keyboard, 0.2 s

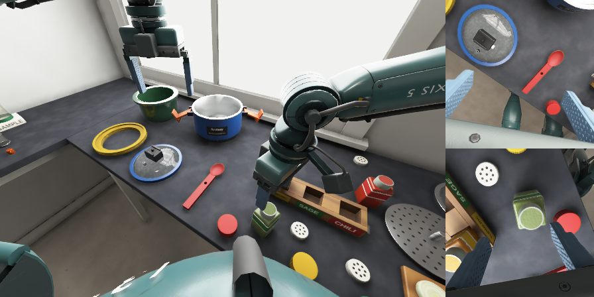R 110 309 201, 0 100 0, -76 0 -65, 74. L -137 161 391, 0 100 0, 99 0 -12, 110. Base. Camera 441, 0 67 74, 100 0 0

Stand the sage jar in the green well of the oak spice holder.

R> a7 f9 s10 e1
